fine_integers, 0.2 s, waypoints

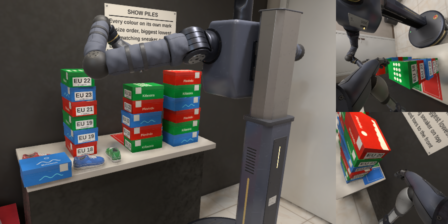R 424 -267 366, 7 -11 -99, 85 53 0, 96, tips 15 -25 116, 21 118 116, 4 120 117, -12 119 113, -27 112 96. L 473 271 408, 50 -32 -80, 72 67 18, 96, tips 15 25 116, 21 -119 116, 4 -119 118, -13 -120 114, -27 -113 96. Base. Camera -664 855 508, 78 -57 -23, -58 -81 4
42357,-26683,36553,14672,26520,-921,9600,1464,-2521,11563,2099,11836,11586,417,11964,11694,-1221,11937,11343,-2724,11226,9644,47318,27135,40793,10604,22745,-1127,9600,1544,2527,11568,2100,-11922,11614,440,-11939,11766,-1271,-11967,11386,-2718,-11331,9556,0,0,0

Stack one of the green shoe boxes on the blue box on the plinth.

42351,-26676,36561,14674,26524,-919,9600,1457,-2538,11552,2093,11853,11586,420,11981,11689,-1244,11940,11332,-2723,11329,9527,47168,24627,39714,12497,21982,-1987,9600,1540,2530,11565,2103,-11847,11609,443,-11927,11807,-1276,-11972,11382,-2785,-11607,9289,1,0,0
